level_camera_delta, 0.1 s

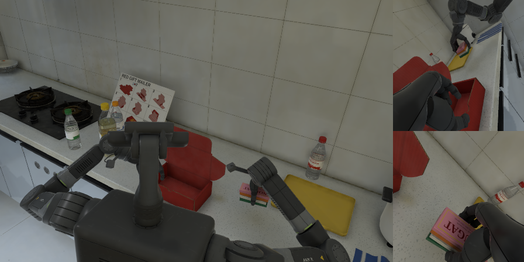R 247 773 850, 0 100 0, 33 0 94, 53, tips 15 12 124, 21 80 125, 4 80 125, -12 80 122, -27 76 109. L -126 757 911, 36 93 -2, -93 36 -1, 19, tips 15 -23 124, 16 -71 125, 6 -43 75, -10 -40 66, -21 -39 59. Base. Camera 1702, 2 51 86, 100 -4 0

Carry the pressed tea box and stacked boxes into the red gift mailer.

R500499499500500500485t500524496i500487498m500493499r500497500l499500500 L500500499500500500501t500500500i500499500m500500501r500500500l501500499 B499504498
